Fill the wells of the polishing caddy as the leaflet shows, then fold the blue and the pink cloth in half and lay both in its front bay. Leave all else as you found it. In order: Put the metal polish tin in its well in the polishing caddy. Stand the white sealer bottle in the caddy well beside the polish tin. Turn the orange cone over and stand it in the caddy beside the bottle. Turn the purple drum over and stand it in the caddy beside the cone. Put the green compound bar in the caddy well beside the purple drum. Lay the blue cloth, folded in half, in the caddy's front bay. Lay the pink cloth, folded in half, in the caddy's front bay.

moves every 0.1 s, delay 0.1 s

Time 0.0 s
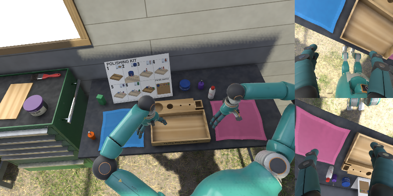C554 R570731381499600501408500462126t500425646i512574647m488574647e644688377 L475726372500600501592500539126t500575645i512426647m488426647e433681312

hold
R500498500 L500497500
R500492500e499501504 L500491500e498503504
R500484499501500500500e498498506 L501484499501500500500e497501506
R500478500e498492505 L500478500e498495505
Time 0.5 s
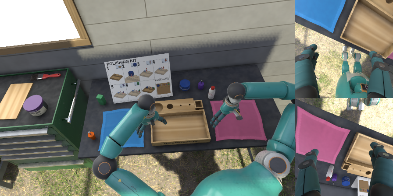C554 R570729381499600501408500462126t500425646i512574647m488574647e644688378 L475724372500600501592500539126t500575645i512426647m488426647e433682312

R500473500e497488504 L500473499e501490504
R500473499e497486503 L500473499e502487503
R500475499501500500500e498484501 L500475500501500501500e503484501
R500477500e499483499 L501476500e503482500
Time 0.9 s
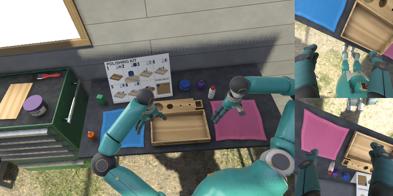C554 R571717380499600502408500462126t500425646i512574647m488574647e643683380 L475712371500600502592499539126t500575645i512426647m488426647e433678314

R501479499e500482498 L500478499e503482498
R501478499e500481497 L500477499e504480497
R500478500e500481496 L501478500e505480497
R500482500e500485497 L500483500e504484497
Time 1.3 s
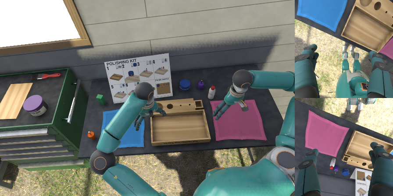C554 R571708380499600503408500462126t500425646i512574647m488574647e642675379 L475703371499600502592500539126t500575645i512426647m488426647e434669313

R500484499500500500500e500486497 L500483500e504485496
R500483500e500485495 L500482500e506483495
R500482500e499485494 L500482500e507483495
R500486501e498488494 L500487501e508485494
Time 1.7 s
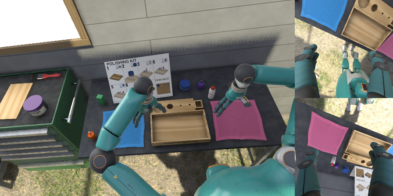C554 R571700380499600503408500462126t500425646i512574647m488574647e642668377 L475694371499600502592500539126t500575645i512426647m488426647e437662312

R499494502499500500500e498494495 L500496502499500499500e508490495
R499502503498500499500e497502499 L499503503498500499500e505499499
Re497505502 L499506502
hold
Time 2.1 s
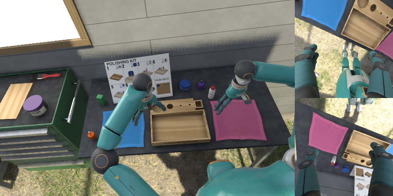C554 R571697381500600500408500462126t500425646i512574647m488574647e641665375 L475692372500600500592500539126t500575645i512426647m488426647e440657310

hold
hold
E502502
E515519
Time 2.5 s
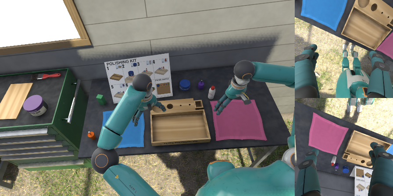C554 R571697381500600501408500462126t500425646i512574647m488574647e641666376 L475692372500600500592500539126t500575645i512426647m488426647e440659311

L500499501 E538547
E561576
E573590
E566581
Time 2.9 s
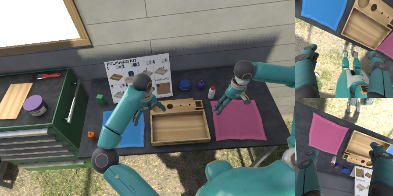C554 R570697381500600501408500462126t500425646i512574647m488574647e641666376 L475692372500600500592500539126t500575645i512426647m488426647e440659311

E544554
hold
hold
hold
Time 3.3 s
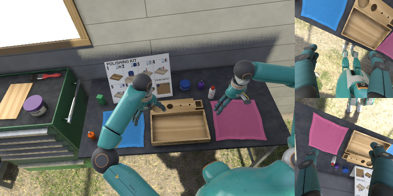C554 R570697381500600501408500462126t500425646i512574647m488574647e641666376 L475692372500600500592500539126t500575645i512426647m488426647e440659311

hold
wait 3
B507501494
B518503485
B531505473
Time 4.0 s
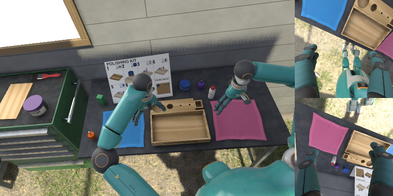C554 R571697381500600501408500462126t500425646i512574647m488574647e641666376 L475692372500600501592500539126t500575645i512426647m488426647e440658312

B543506464
B552508456
B559508450
R500500501 B562508446
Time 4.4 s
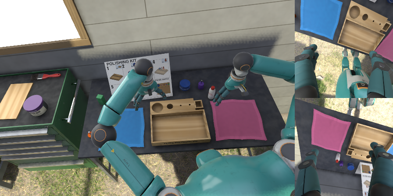C554 R573697392500600501405500470126t500425646i512574647m488574647e642666382 L477692391500600501595500531126t500575645i512426647m488426647e436659338

B563508446
B562508447
B558508451
B550507457
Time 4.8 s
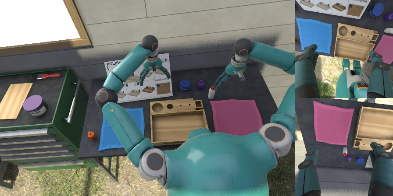C554 R579697414500600501401500487126t500425646i512574647m488574647e646666391 L485692431500600500599500513126t500575645i512426647m488426647e435658381

B541506465
B529504474
B517503485
hold
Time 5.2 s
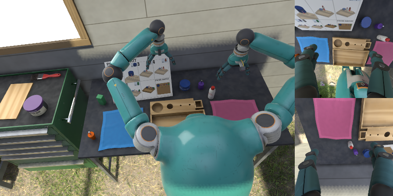C554 R586697428500600501400500498126t500425646i512574647m488574647e649666396 L494692455500600500600500502126t500575645i512426647m488426647e439658410

hold
hold
hold
hold
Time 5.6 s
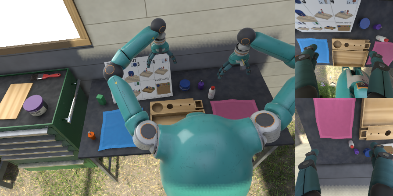C554 R586697427500600501400500499126t500425646i512574647m488574647e649666397 L494692455500600501600500501126t500575645i512426647m488426647e439658412

hold
hold
hold
R507509502t500506500i500494500m500494500e506499493 L508508504t500493500i500507500m500507500e506498502
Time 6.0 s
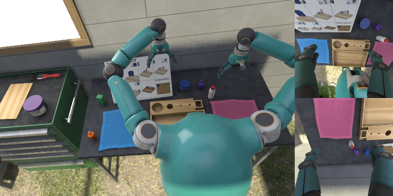C554 R586697428500600501400500499126t500425646i512574647m488574647e649666397 L494692456500600500600500501126t500575645i512426647m488426647e439658412

R515520505t500512500i500488500m500488500e512500486 L517516509t500488500i500512500m500512500e513498505
R523530507e516506482 L527524514t500488500i500512500m500512500e521504510
R528536508t500510499i500490499m500490499e517511481 L533529517t500490500i500511500m500511500
R531541509t500507500i500489500m500489500e517513480 L535533519t500493500i500509500m500509500
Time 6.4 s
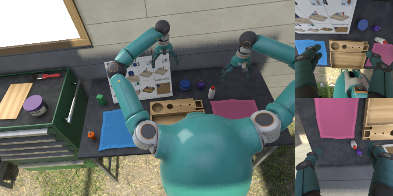C554 R590703429500600501400500499115t500433646i512565647m488565647e653667392 L499697458500600500600500501114t500567646i512435647m488435647e444659414

R532541510500500500500t500506500i500489500m500489500 L536534519t500495500i500504500m500504500
R530539509t500505500i500488500m500488500 L536533519500501500500t500495500i500504500m500504500
R527536508t500506500i500489500m500489500 L536534519t500497501i500506500m500506500
R521527506500500500500t500507500i500495500m500495500 L534535518t500502500i500502500m500502500
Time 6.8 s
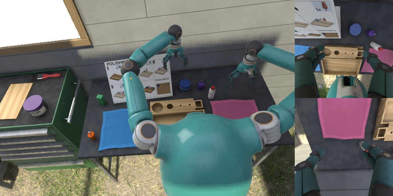C554 R603720434500600500400500499094t500442646i512553647m488553647e660673384 L514711466500600500600500501097t500558646i512444647m488444647e460666421

R514517504t500508500i500495500m500495500 L531536516t500500499i500501500m500501500
R507509502t500509500i500496500m500496500 L523534512t500486500i500510500m500510500
R502504501t500499500i500499500m500499500 L516530508t500498500i500499500m500499500
Rt500506500i500492500m500492500 L510528505t500501500
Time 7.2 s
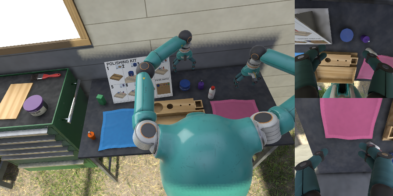C554 R611731436500600500400500499075t500451646i512544647m488544647e662675381 L529728474500600499600500500089t500555646i512448647m488448647e475674423

Rt500501500i500499500m500499500 L507527504t500506499
Rt500504500 L504528502
Rt500503500i500498500m500498500 L502528501
Ri500501500m500501500 L500528501
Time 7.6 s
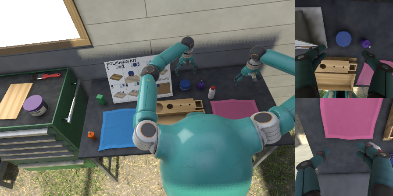C554 R611731436500600500400500499069t500454646i512541647m488541647e662675381 L532740476500600500600500500091t500555646i512447647m488447647e480680423

L500528500
L500528500500500499500
L500527500
L500523500
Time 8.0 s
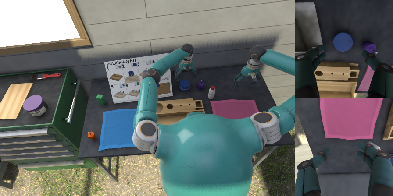C554 R611731436500600500400500499067t500457646i512541647m488541647e662675381 L532752476500600500600500500091t500555645i512446647m488446647e480687423

L501518500
L500511500
L500505500
hold
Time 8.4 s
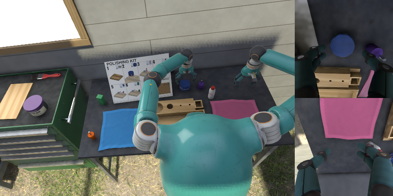C554 R611731436500600500400500499067t500457646i512541647m488541647e662675381 L532760476500600500600500500091t500555645i512446647m488446647e481691423

hold
hold
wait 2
L498507503t500495500i500504500m500504500
L497515505t500493500
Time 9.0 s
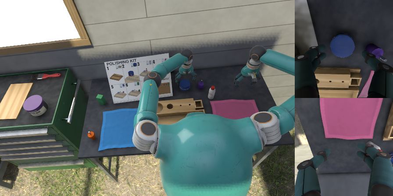C554 R611731436500600500400500499067t500457646i512541647m488541647e662675381 L532760476500600500600500500091t500555645i512446647m488446647e481692423

L498518504
L499514502t500497500i500504500m500504500
L500508500
Lt500504500i500499500m500499500
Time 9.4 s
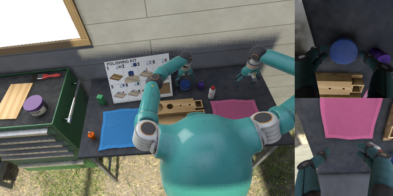C554 R611731436500600500400500499067t500457646i512541647m488541647e662675381 L531767478500600500600500500081t500549645i512451647m488451647e483695422

Lt500498500i500503500m500503500
Lt500499500
Lt500495500i500504500m500504500
Lt500496500i500504500m500504500
Li500504500m500504500
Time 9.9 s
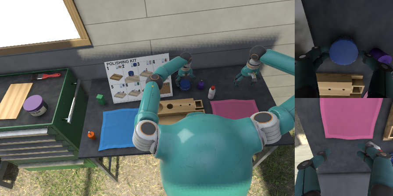C554 R611731436500600500400500499067t500457646i512541647m488541647e662675381 L531767478500600500600500500078t500549645i512453647m488453647e483696422

Lt500498500i500505500m500505500
Lt500498500i500505500m500505500
Lt500496500i500505500m500505500
Lt500495500i500505500m500505500
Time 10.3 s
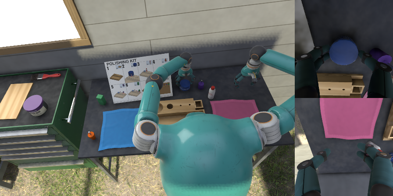C554 R611731436500600500400500499067t500457646i512541647m488541647e662675381 L531767478500600500600500500069t500545645i512459647m488459647e483696422

Lt500495500i500505500m500500499
Lt500498500i500502500m500502500
Lt500492499i500506499m500507499
Lt500486498i500511498m500512499
Lt500484498i500513498m500513498
Lt500483497i500513498m500514498
Li500513498
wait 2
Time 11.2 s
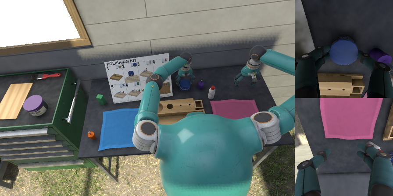C554 R611731436500600500400500499067t500457646i512541647m488541647e662675381 L531767478500600500600500500062t500541645i512462647m488461647e483696422

R490504504500496500500t500505500i500496500m500496500 L500488500
R478508509500491500500 L500475500
R466513513500487500500t500500499i500499500m500499500 L500460501
R458516516500484500500t500507499i500494499m500494499 L498452498500500501500
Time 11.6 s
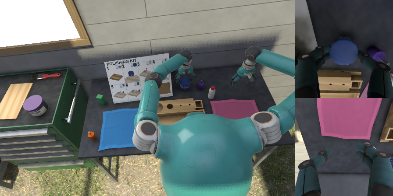C554 R607733438500600500400500493062t500460646i512539647m488539647e660677385 L532762478500600500600500500062t500541645i512462647m488461647e482693423

R454518517500482500500t500501500i500499500m500499500e471516538 L491450492
R454518518500481500500t500508499i500495499m500495499 L483455484
R455517518500482500500t500499500i500501500m500501500 L471469475
R458516516500484500500 L464484468
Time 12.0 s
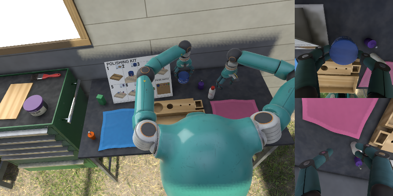C554 R586741446500600500406500465054t500465645i512536646m488536646e648684400 L527741473500600501600500500062t500541645i512462647m488461647e473681424

R468512511501488500500 L460495464
R480508507501492500500 L460498463
R490504504 L460500463
R496502502500498500500 L459501463
